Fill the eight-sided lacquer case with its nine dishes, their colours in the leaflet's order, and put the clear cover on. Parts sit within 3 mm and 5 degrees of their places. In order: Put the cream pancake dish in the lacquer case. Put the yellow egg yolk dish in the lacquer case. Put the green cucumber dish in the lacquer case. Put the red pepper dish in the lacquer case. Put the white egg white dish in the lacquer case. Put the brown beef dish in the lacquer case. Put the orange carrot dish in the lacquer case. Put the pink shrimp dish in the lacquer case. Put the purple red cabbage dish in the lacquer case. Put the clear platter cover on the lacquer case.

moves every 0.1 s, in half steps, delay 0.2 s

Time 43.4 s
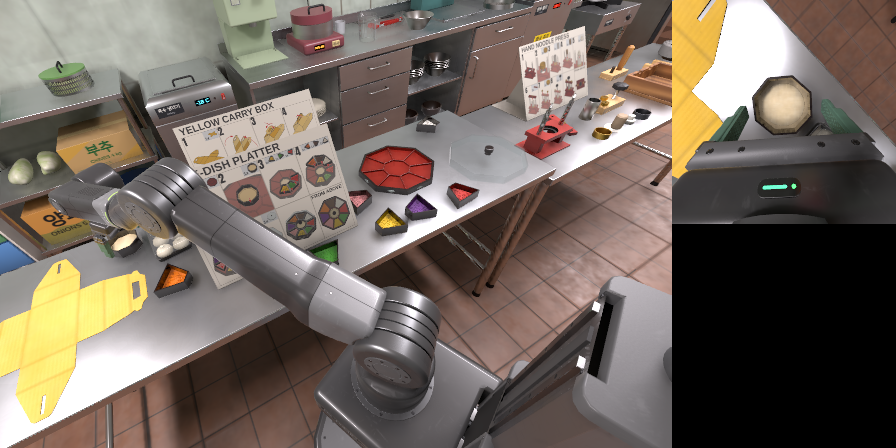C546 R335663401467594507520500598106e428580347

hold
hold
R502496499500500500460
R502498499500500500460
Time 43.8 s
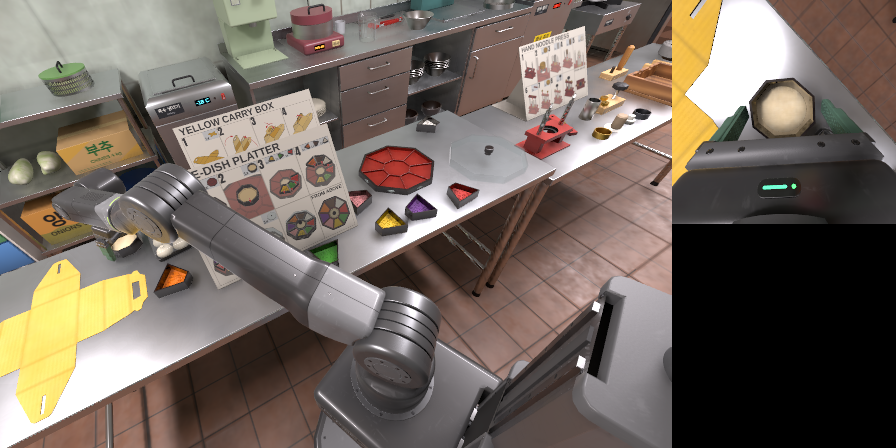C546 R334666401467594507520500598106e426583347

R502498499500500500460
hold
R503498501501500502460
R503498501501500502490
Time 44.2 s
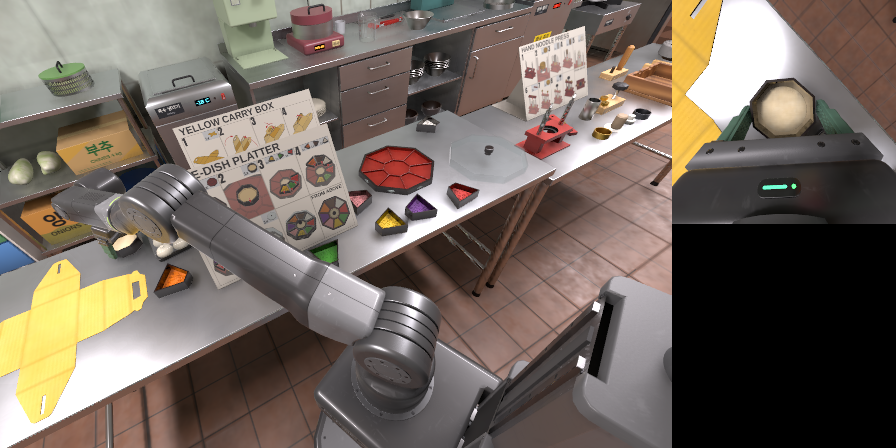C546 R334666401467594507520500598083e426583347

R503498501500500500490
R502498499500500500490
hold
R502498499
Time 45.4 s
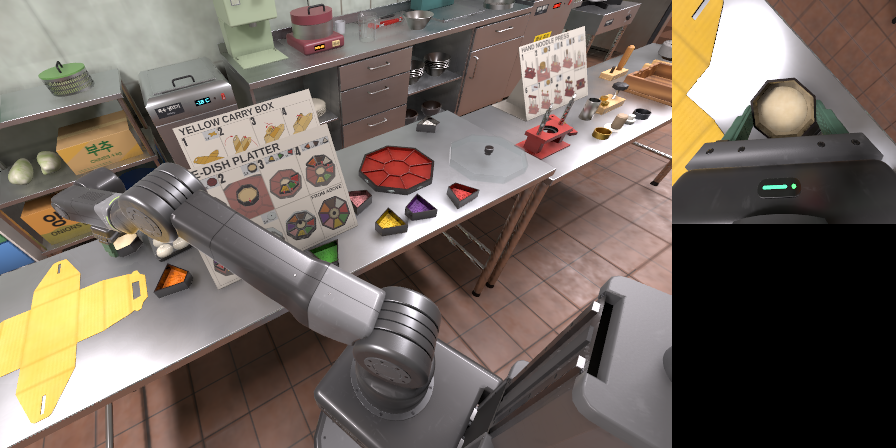C546 R334665401467594507520500598083e427582347

R514402506
R526386512
R545384520
R563392525
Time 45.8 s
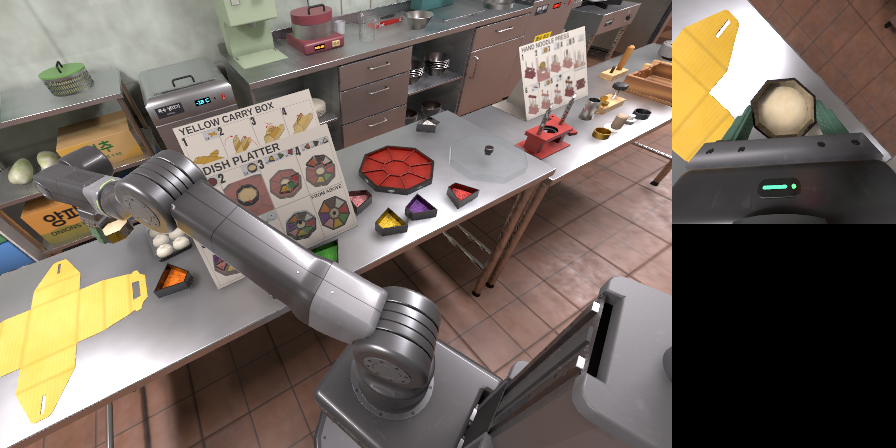C546 R335648402466594507520500598083e429576346

R580406532
R594418537
R604430540
R611440541
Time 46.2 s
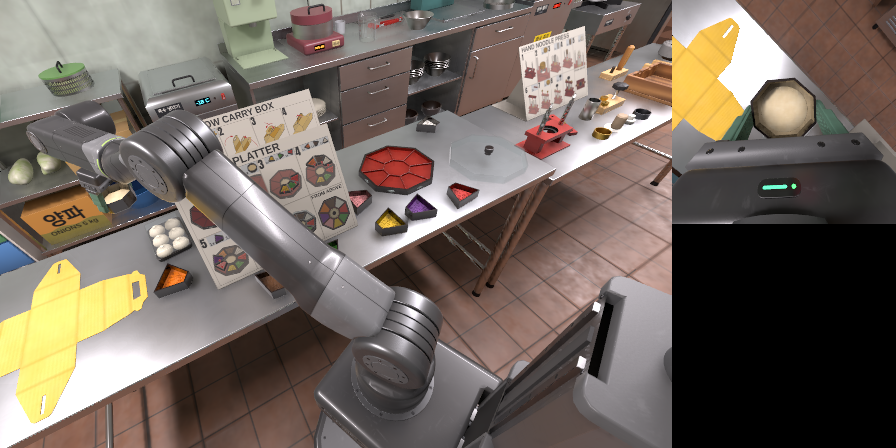C546 R349626409466594507520500598083e440561347

R616452541
R618462540
R620470540499504498500
R621474539499510498500
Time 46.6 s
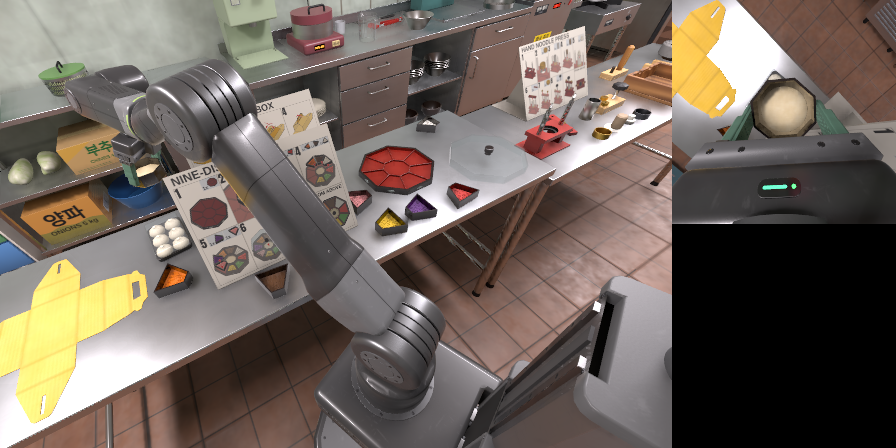C546 R373615418466594507520500598083e456546348

R620480537500518500500
R617486534502524499500
R600492527501524497500
R579494521499520498500
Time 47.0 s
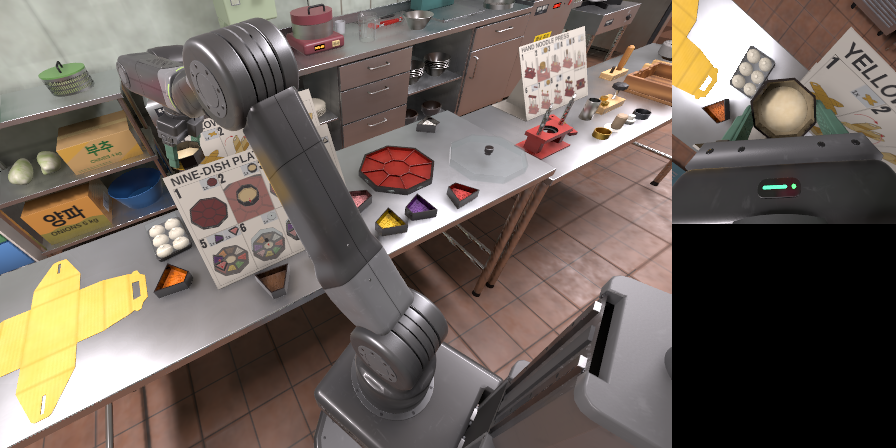C546 R399610426467594510530501596083e471536348

R554496514500514500500
R533498508500508500500
R516498501
R506498499500502500500
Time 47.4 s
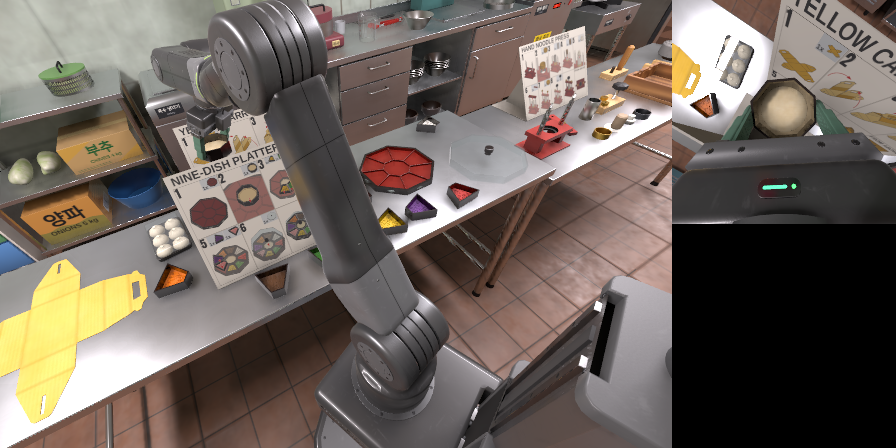C546 R414609431468594514542500591083e480531346

hold
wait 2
R499498498
hold
hold
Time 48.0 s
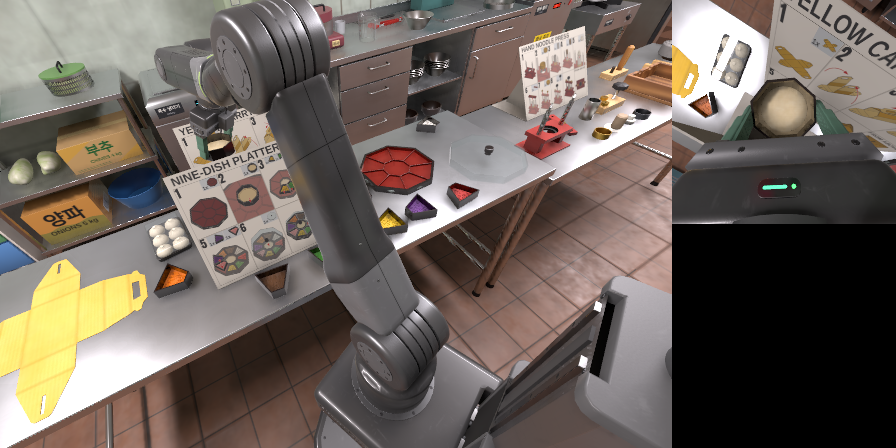C546 R415609431469594514543501590083e481530346

R501498497
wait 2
R501498497 B499497500
B496490500
B492479500
B487468500
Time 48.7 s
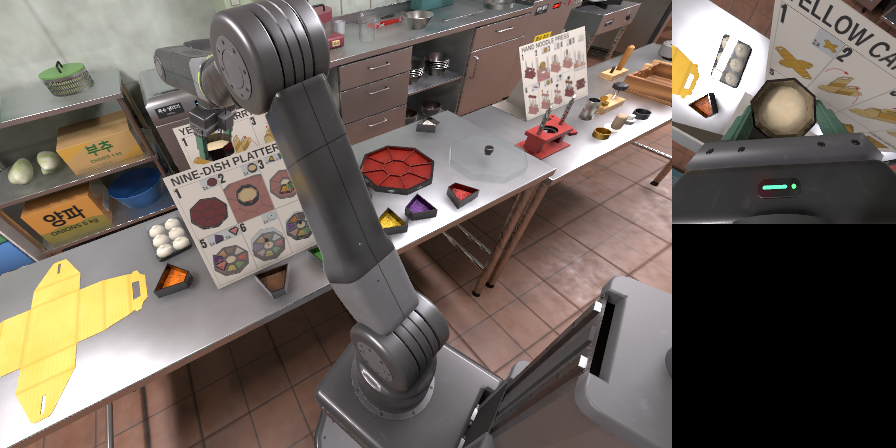C546 R415609431469594514543500590083e481531346

B484459500
B481451500
B478445500
B476441500
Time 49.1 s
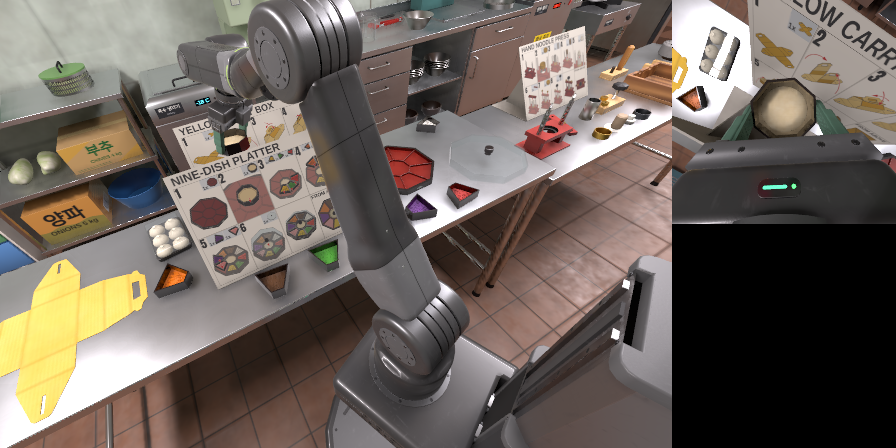C546 R427609437469594514543500590083e493530353

B476439499
B476438499
B476440500
B478444500
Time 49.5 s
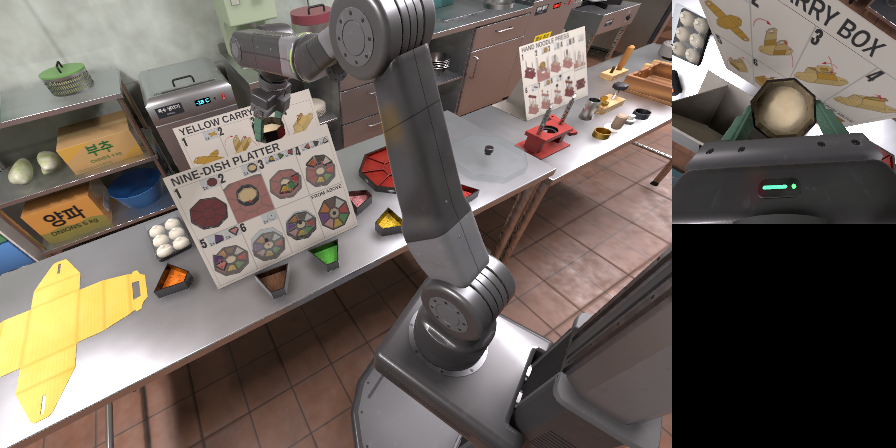C546 R450609450469594514543500590083e516530366

B480451500
B483458500
B487467500
B491478500
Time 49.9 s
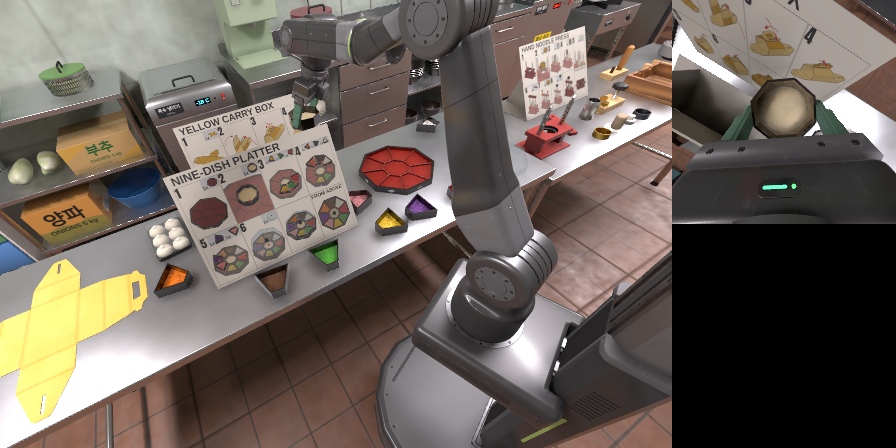C546 R473609463469594514543501590083e539531378

B495489500
hold
hold
hold
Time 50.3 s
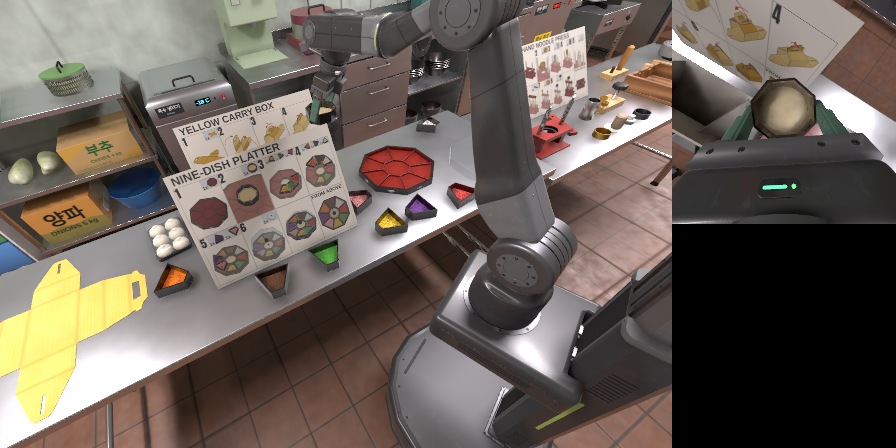C546 R483609469469594514543501590083e549531384

hold
hold
hold
R504498498
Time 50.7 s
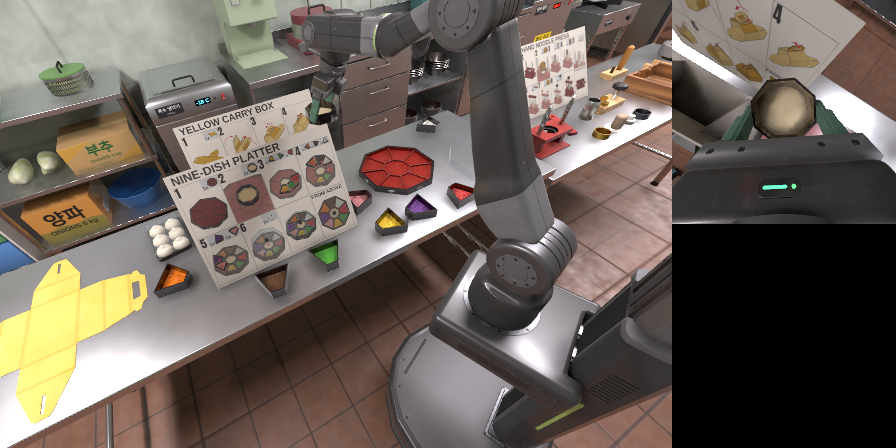C546 R483609468469594514543501590083e549531384

R512498501500502500500
R524498504500506500500
R547498506500514500500
R570500510500520500500
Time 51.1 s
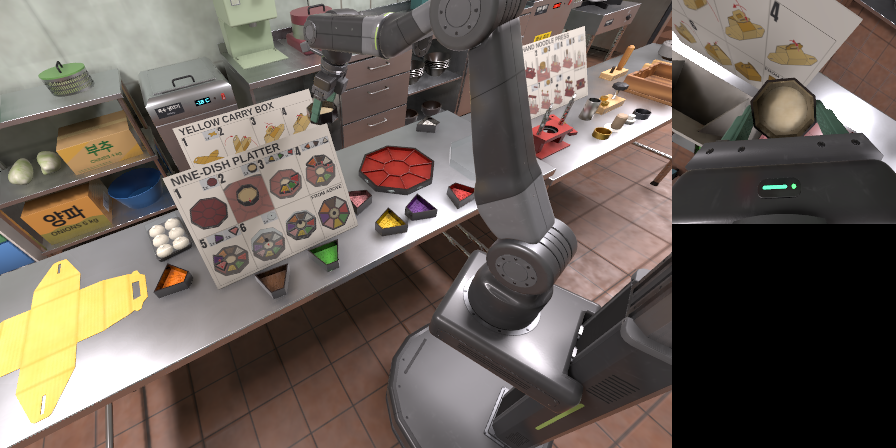C546 R484609469469594515544501590083e549530384

R595506516500524500500
R613514521500530500500
R621522519502534499500
R622532516502534499500
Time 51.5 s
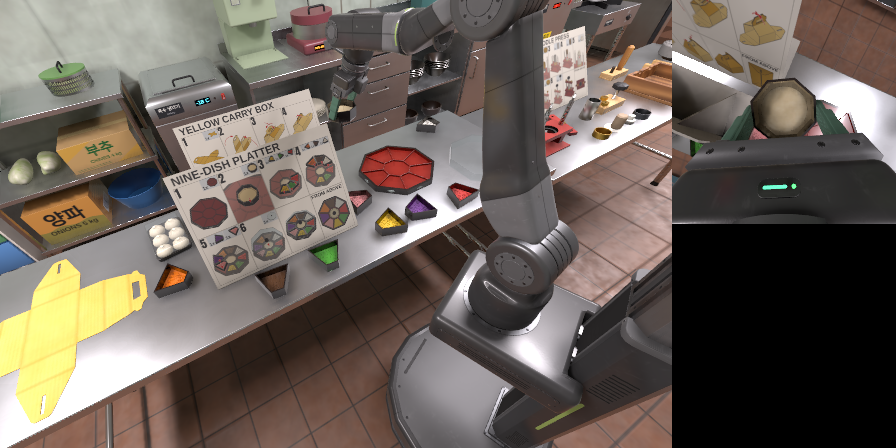C546 R501611472471594519558501582083e556527382

R614550511500534500500
R606566508499532498500
R589586503499530498500
R571600499500528500500
